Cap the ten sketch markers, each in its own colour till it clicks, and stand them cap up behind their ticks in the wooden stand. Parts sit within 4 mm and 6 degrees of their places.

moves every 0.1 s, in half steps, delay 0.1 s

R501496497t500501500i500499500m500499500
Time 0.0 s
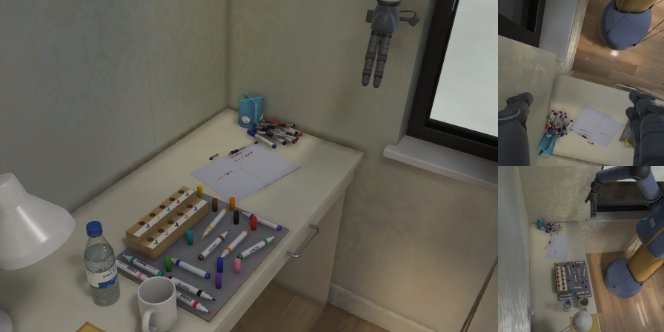C534 R588644586500600500466500406152t500408677i515590678m485590678e575484503

R501492497t500509500i500491500m500491500
R501486497t500512500i500488500m500488500
R501484497t500511499i500489499m500489499
Rt500508499i500490499m500490499
Rt500506500i500489500m500489500
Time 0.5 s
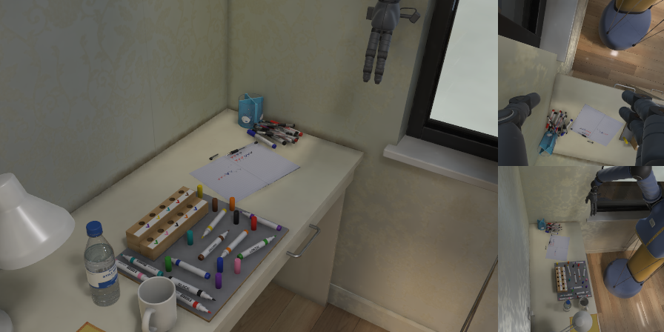C534 R588641586500600500466500406130t500422676i515575678m485575678e576482502

Rt500506500i500488500m500488500
Rt500506500i500488500m500488500
Rt500507500i500488500m500488500
R502496495t500508500i500488500m500488500
R504494492t500509500i500488500m500488500
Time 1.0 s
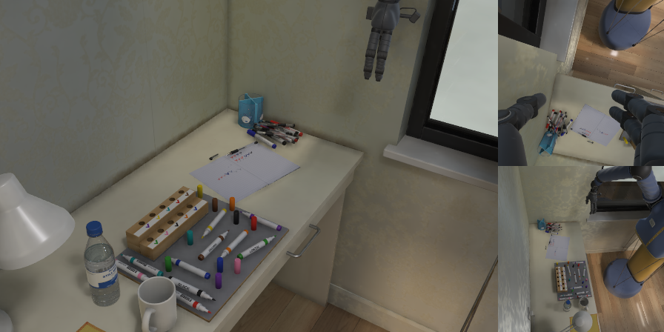C534 R588642586500600500466500406105t500431677i515558678m485558678e576483502

Rt500509500i500488500m500488500
Rt500509500i500488500m500488500
Rt500510500i500488500m500488500
Rt500510500i500488500m500488500
Rt500511500i500488500m500488500
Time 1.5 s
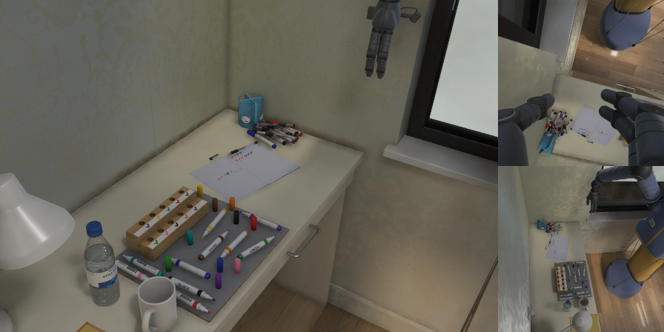C534 R588641585500600500466500406072t500446677i515540678m485540678e576482502

Rt500512500i500488500m500488500
Rt500512500i500488500m500488500 B500501500
R504496499t500512500i500488500m500488500
R504496501t500512500i500489500m500489500 B501502499
R505498502t500513500i500495500m500495500 B502503499
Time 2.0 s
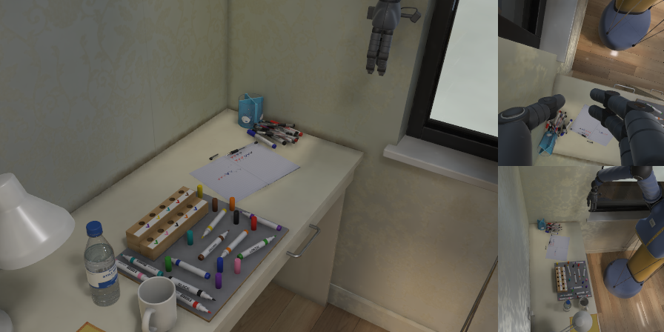C534 R589641585500600500466500406036t500464677i515522678m485522678e576482501

R503498501t500513500i500496500m500496500 B502504499
R503498501i500499500m500499500 B502505499
R505496502t500502499i500496499m500496499 B502505498
R508496504500498500500t500504500i500499500m500499500 B502506498
R509496507t500503499i500498499m500498499 B503507499
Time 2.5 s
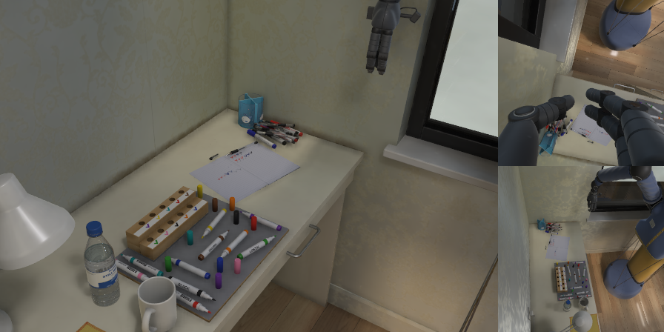C534 R588641585500600500465500406017t500477676i515516678m485516678e575482502

R507498506t500506499i500497499m500497499 B503507498
R507498506t500501500i500500499m500500499 B503507498
R509496507t500500501i500502501m500502501 B504508498
R510496509502498499500 B504509497
R510498509 B504510497
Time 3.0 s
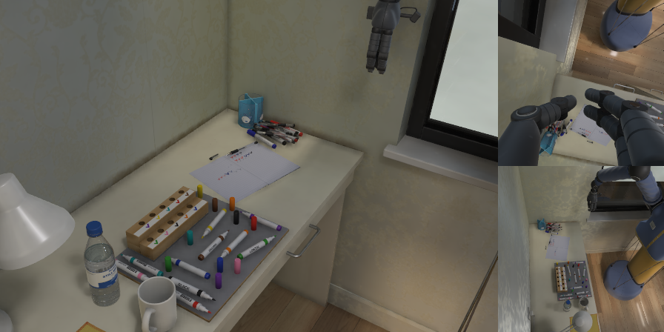C534 R588641585500600500466500406013t500481677i515517678m485517678e572483502

R509496507 B504511497
R510496509 B505511497
R512498510500498500500e507498529 B505511497
R511498513e507498529 B505512497
R511496513e503504525 B505512497
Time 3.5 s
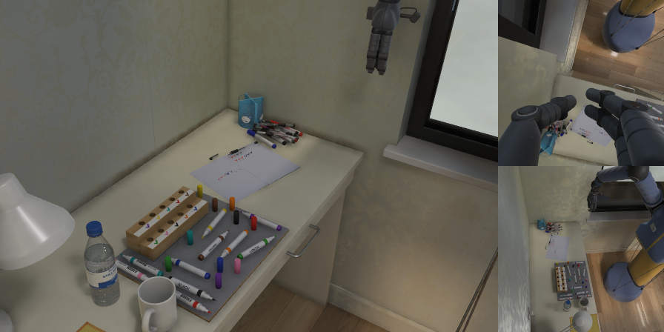C534 R588641585500600500466500406014t500481677i515517678m485517678e570482502

R513496510500498500500e500506522 B505512496
R513496512 B506513496
R511496513 B506514496
R510498513501498502500 B506514496
R512498514 B506514496
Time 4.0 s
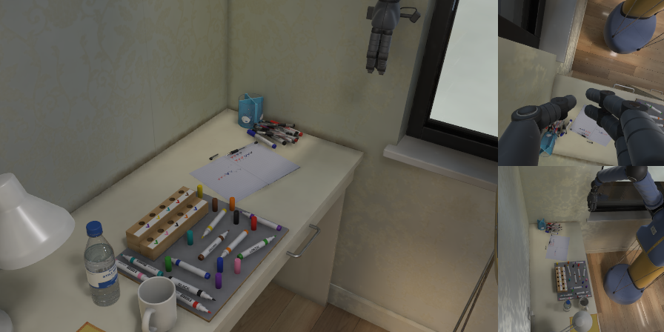C534 R588641585500600499466499406014t500481677i515517678m485517678e567482503

R515496516502498499500 B506515496
R515496515 B506515496
R514496514500498500500 B506515496
R515498515 B507516496
R513498516500498500500 B507516496
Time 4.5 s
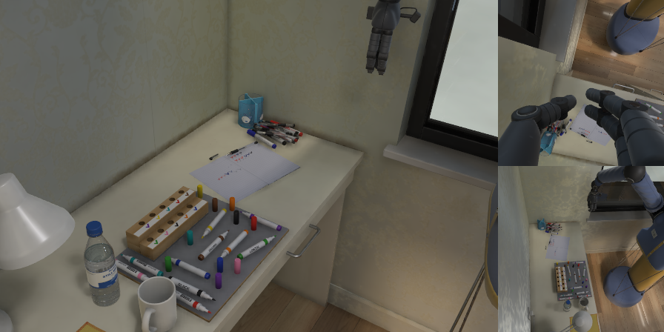C534 R588641585499600500466499406014t500481677i515517678m485517678e563483503

R513498516 B507515496
R515496515502498499500e507504527 B507515496
R516496517 B506516495
R513496516500498500500 B506516495
R515498513 B507516496
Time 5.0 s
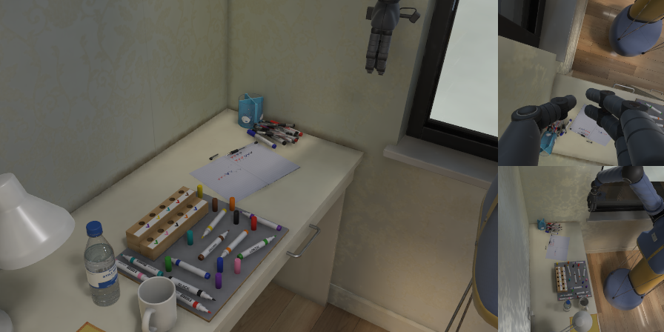C534 R588641585500600500466500406014t500481677i515517678m485517678e559483504

R514498516500498500500 B507516496
R512498517 B507516496
R514496516502498499500 B507516496
R516496515 B506515495
R516496515500498500500 B506515495
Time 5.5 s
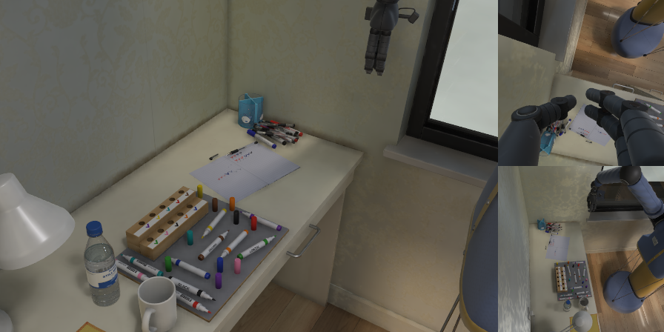C534 R587641584500600500466500406014t500481677i515517678m485517678e555484504

R516498515 B507515496
R513498514 B507515496
R511496515502498499500 B506515496
R511496515e512502525 B506514496
R513496514501498502500e516502528 B506514496
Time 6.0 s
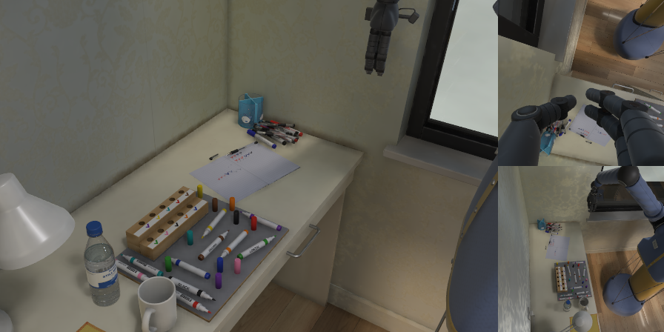C534 R587641584500600500466500406014t500481677i515517678m485517678e552484504

R514496515e509508527 B506514496
R513498514500498500500e505510524 B505513496
R510498511 B505513497
R510496511 B505513497
R510494511 B505512497
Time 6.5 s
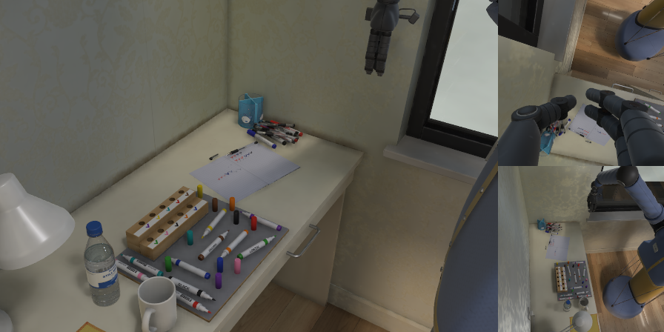C534 R586641584500600499466499406014t500481677i515517678m485517678e550485504

R512496510500498500500 B505511497
R512498510 B505511497
R510498511 B505510497
R509496509502498499500 B504509497
R508496507 B504509497
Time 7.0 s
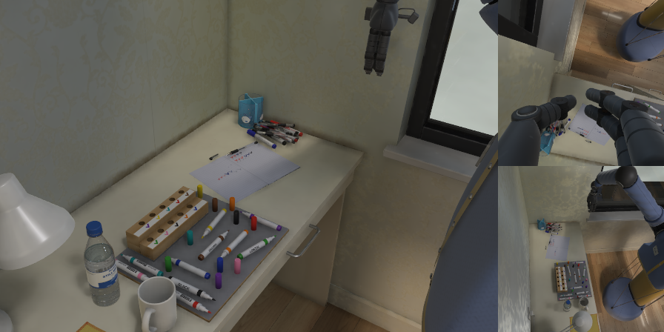C534 R586641584500600499466499406014t500481677i515517678m485517678e548486505

R508496507 B504509498
R507498505 B503508498
R507498505 B503507498
R507498505 B503507498
R505498504500498500500 B502506498
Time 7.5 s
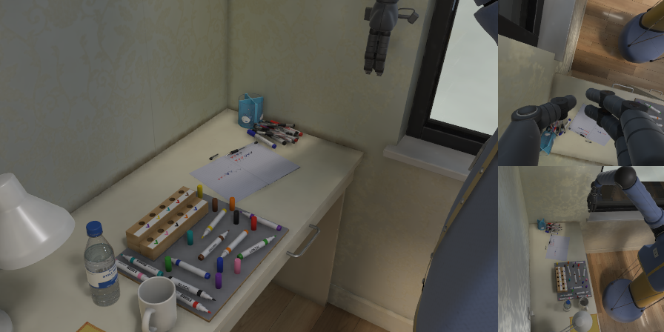C534 R586641584500600500466500406014t500481677i515517678m485517678e546487504

R505496502 B502505499
R505496502 B502504499
R503496501 B502504499
R503498501 B501503499
R503496501 B501502499
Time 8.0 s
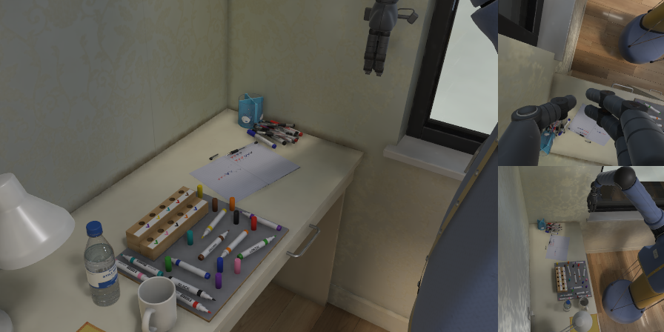C534 R586641584500600500466500406014t500481677i515517678m485517678e545487504

hold
hold
hold
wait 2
R501498497e500504513
Re499502519
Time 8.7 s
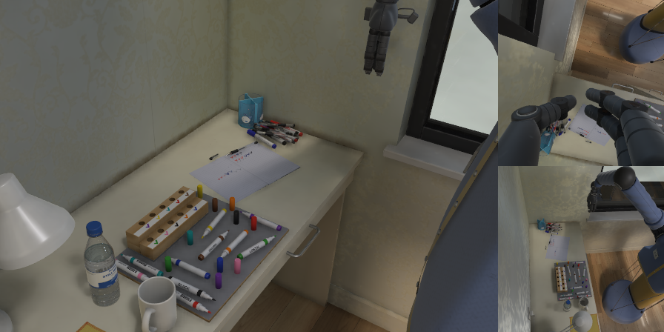C534 R586641584500600500466500406014t500481677i515517678m485517678e545487504

Re496498522
Re495496525
Re496494527
Re495492530
R502498495e495492532
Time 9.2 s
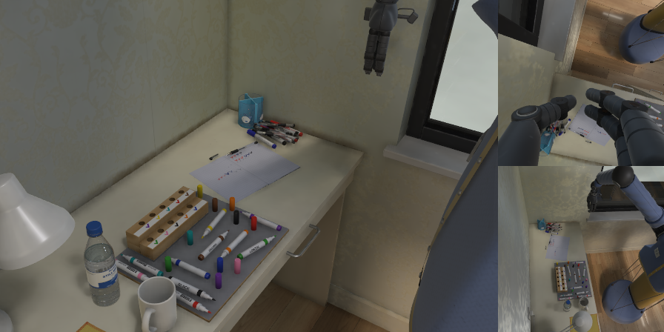C534 R586641584500600500466500406014t500481677i515517678m485517678e543484509

Re495492532
Re495492532
Re495492532
R501496497e496492531
Re495494530
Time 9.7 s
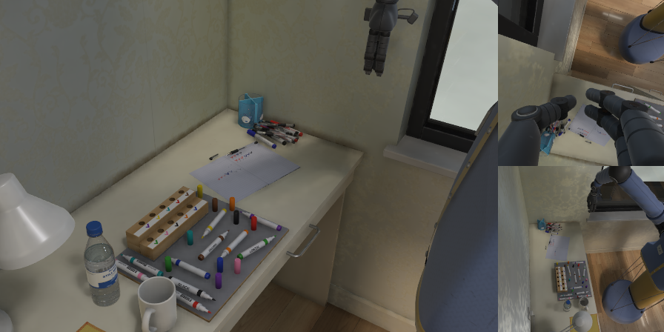C534 R586642584500600500466500406014t500481677i515517678m485517678e541480515

Re496496527
Re497496524
R501494497e498498522
Re499498519
hold
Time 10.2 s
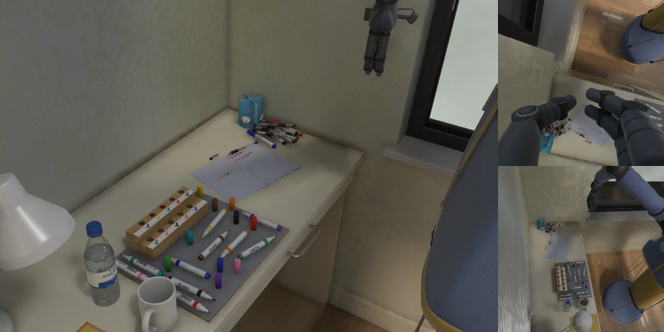C534 R586641584500600500466500406014t500481677i515517678m485517678e540477519

Re500504513
hold
hold
R503496496
hold
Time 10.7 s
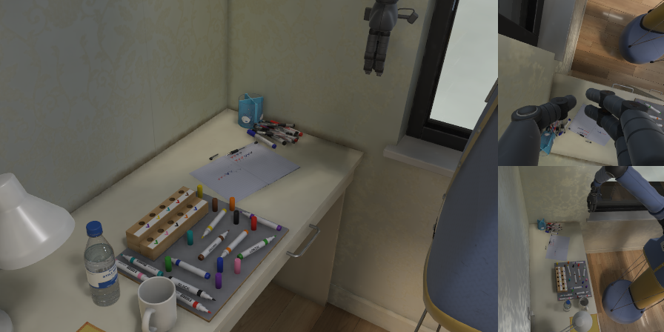C534 R586641584500600500466500406014t500481677i515517678m485517678e540477520

hold
R483490507498504479500
R463484520497508456500e404550440
R440478527496510437500e386572427
R432476534496514425500e382606432
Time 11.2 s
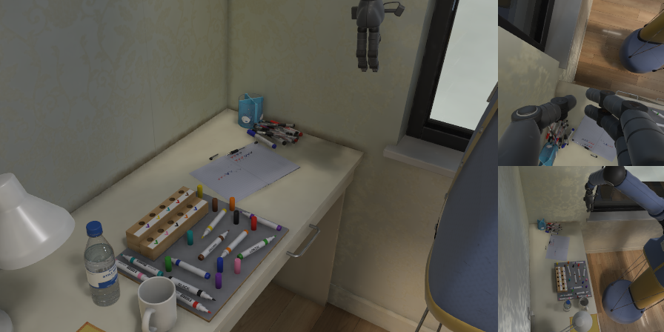C534 R582640587521598497463505407014t500481677i515517678m485517678e530481512

R431478537499514421500e387638445
R437482534501510422500e404650461
R442482531503508426500e422656474
R445484525505506434500e437664479
R451486522505504438500e452666487
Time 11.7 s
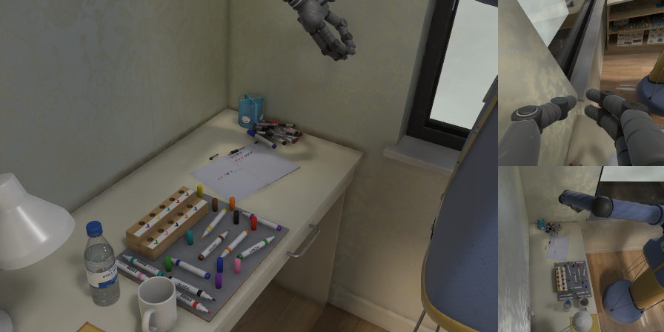C534 R564633597581558492467533412014t500481677i515517678m485517678e500521496

R451484519505502438500e465666489
R455486517507500442500e475660486
R457488514507496449500e483664482
R461488512509496452500e494668480
R462486514508496451500
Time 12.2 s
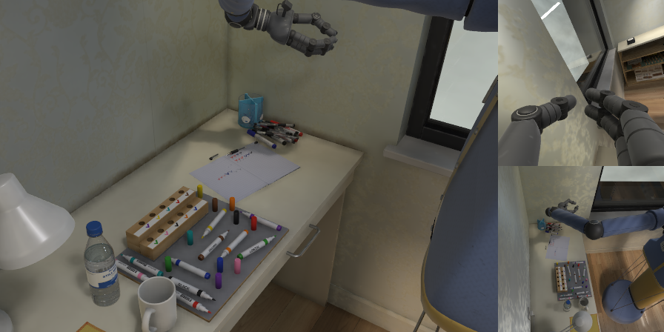C534 R552629603599513495489550414014t500481677i515517678m485517678e493560490

R461486512508494451500
R460486510509490452500
R457486509509488452500
R459484508510488451500
R457482505510484451500
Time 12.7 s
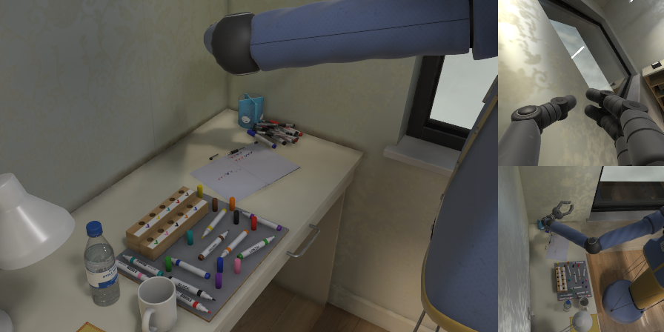C534 R541625608596471501518556419014t500481677i515517678m485517678e499600485

R453478500510480451500
R451476497512478450500
R452476491511474453500
R453474484511470458500
R452472478511466460500
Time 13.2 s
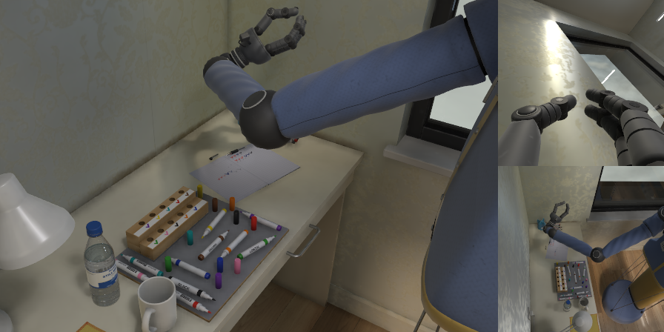C534 R529619608578438514552550431014t500481677i515517678m485517678e511628478

R454472473512466462500
R456472465510466463500
R458472459509464466500
R459472454507466467500
R460472446507468467500
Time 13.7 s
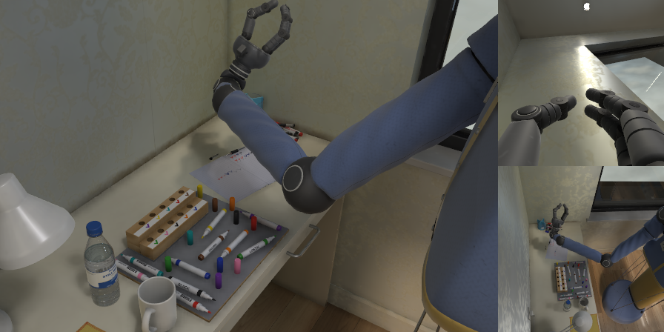C534 R517611601549417527583535457014t500481677i515517678m485517678e534659465

R462474441509470466500
R463474438509470466500
R462478434508476460500
R459484427510480454500
R459488424512480450500
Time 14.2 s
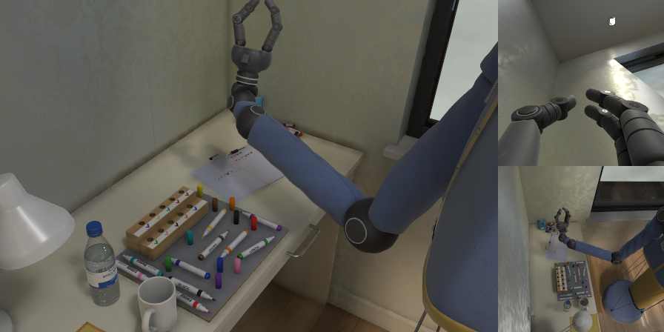C534 R505604584509405530598504483014t500481677i515517678m485517678e577685462

R461494423520480444500e687536561
R464504420530480437500e687518575
R459518415534480441500e666498586
R454532414534482450500e643480603
R448542415536482458500e624464618
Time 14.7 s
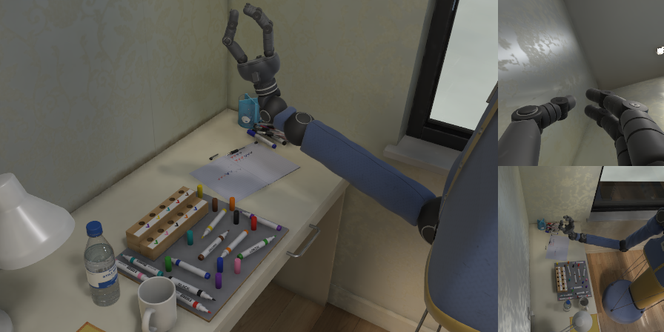C534 R492607562459409505591459494014t500481677i515517678m485517678e620689479

R450546420538482461500e605448630
R452546423539480463500
R452548423539476468500
R450552423541472471500
R452552423540470477500
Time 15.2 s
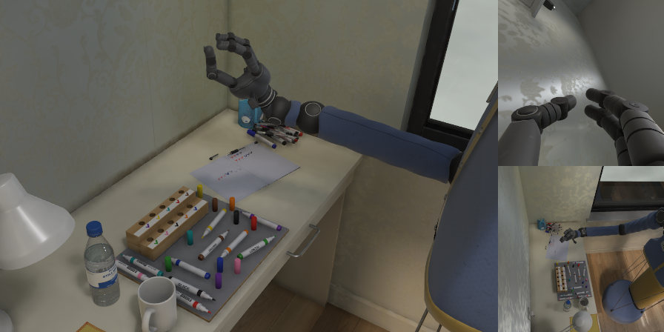C534 R477621541437430466576436492014t500481677i515517678m485517678e638672513

R457552428538468482500
R461550430535466486500
R467544438530468488500
R474540443525472491500
R477538444526474493500
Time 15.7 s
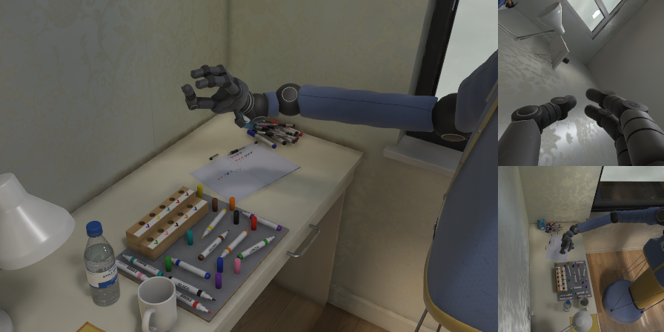C534 R467635522445450433571430494014t500481677i515517678m485517678e628651539

R480538445526476493500
R482538449526478493500
R486538448528478492500
R486536448530480493500
R489536449532482492500
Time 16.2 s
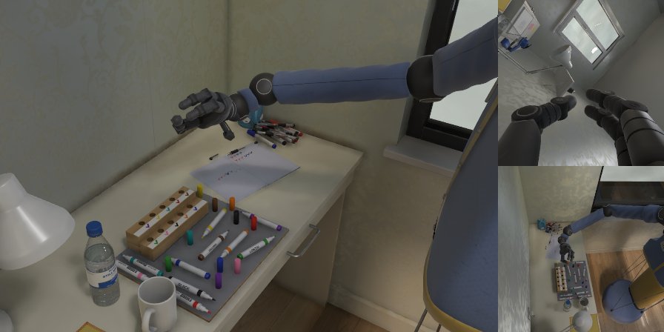C534 R462645509458467416569428493014t500481677i515517678m485517678e615636552

R493538449536482490500
R497536447540484490500
R497536447544484488500
R502538444549486485500
R506540443556486486500
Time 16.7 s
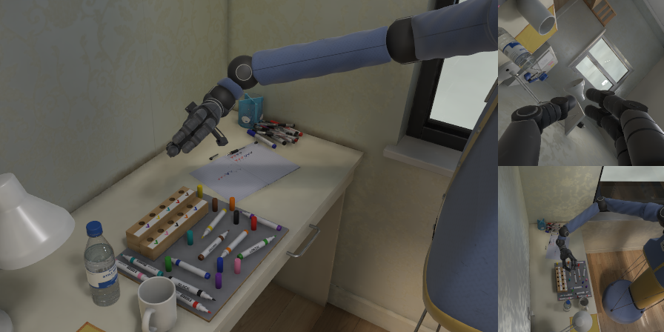C534 R460659493470506405564427475014t500481677i515517678m485517678e599611564

R508542439564486484500
R509546432576488480500
R512550428584490478500
R515548431586492479500
R517544434584494480500e383436476
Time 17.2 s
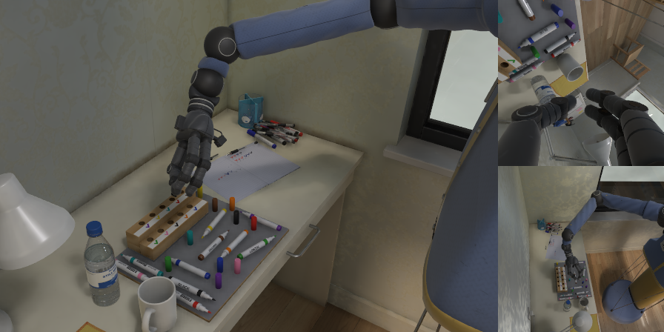C534 R463673478484563424557443440014t500481677i515517678m485517678e585594567

R515538442576496485500e377442466
R512530450566498488500
R512528455560500486500
R511528453557500488500e360460425
R509528454552500491500e355444412
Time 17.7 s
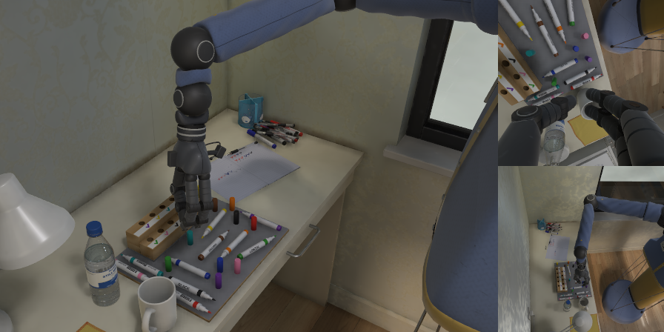C534 R468686465496598482553486416014t500481677i515517678m485517678e547578553

R506520465541500492500e382454420
hold
R503500494505500497500
hold
hold
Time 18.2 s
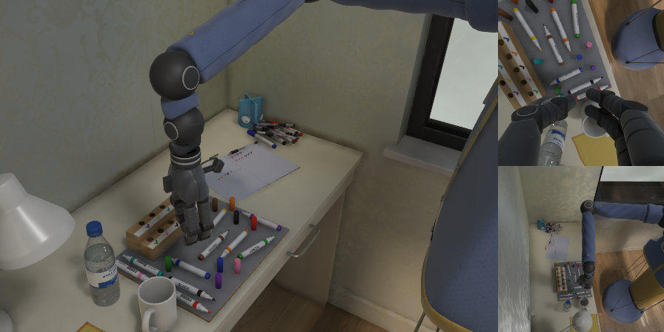C534 R469689461500600500553500415014t500481677i515517678m485517678e532572543

R501498493
hold
R500498491
hold
R500498496
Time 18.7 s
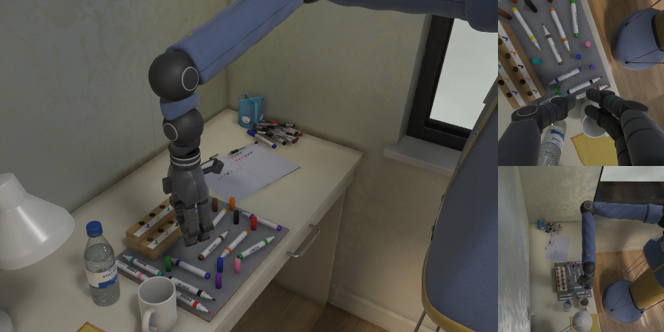C534 R469689460500600500553500415014t500481677i515517678m485517678e531572542

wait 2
R500520496501502502500t500499500i500501500m500501500e496496497
R498548496e488494490
R497578495e492526489
R496596497499502503500e502556490
R499594498
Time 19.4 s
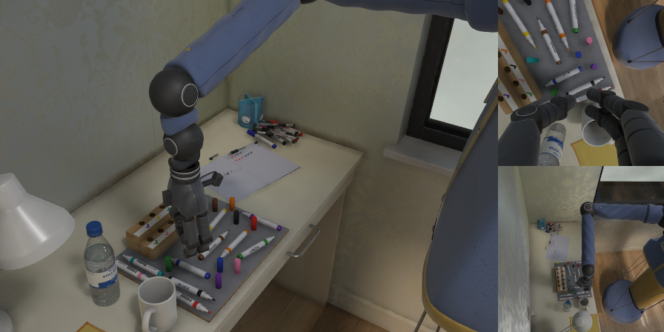C534 R468699460500600500552500415015t500480677i515518678m485518678e529574540

R501574497
R503540496
R503510496
hold
hold
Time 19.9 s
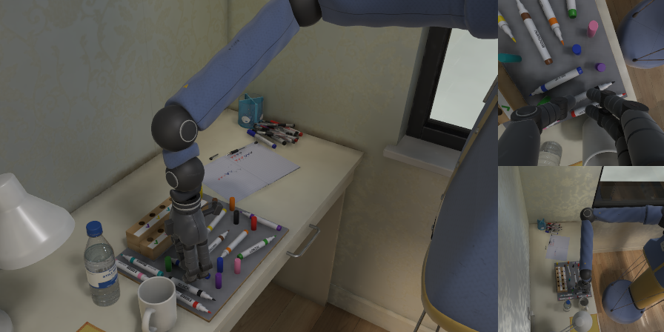C534 R468716460499600500551500414015t500480677i515518678m485518678e529584537

hold
hold
R500498500
R499498503
R501496502
hold
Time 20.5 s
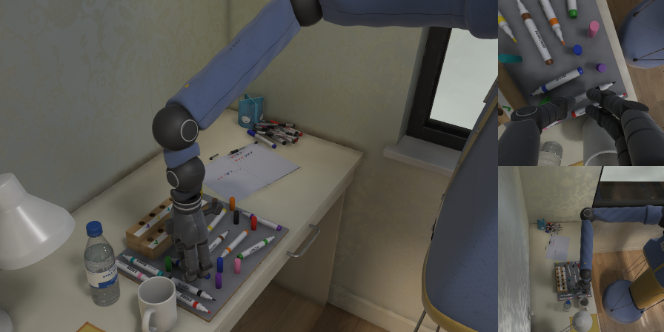C534 R468716461498600500551500414015t500480677i515518678m485518678e530584538

hold
R500512496
R499528494
R499532494498500501500
R501528497
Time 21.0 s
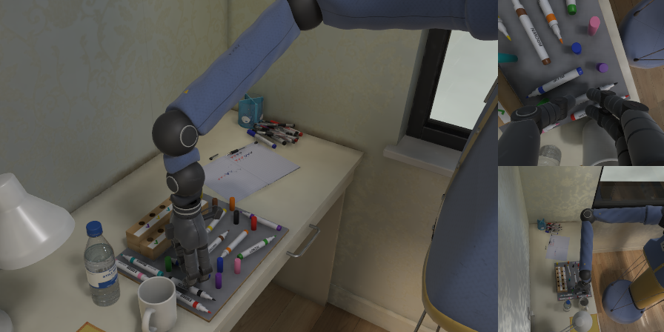C534 R467720460499600499551500414015t500480677i515518678m485518678e529586537

R502522499
R501512497
R502506499
R505502504i500501500
R506502508
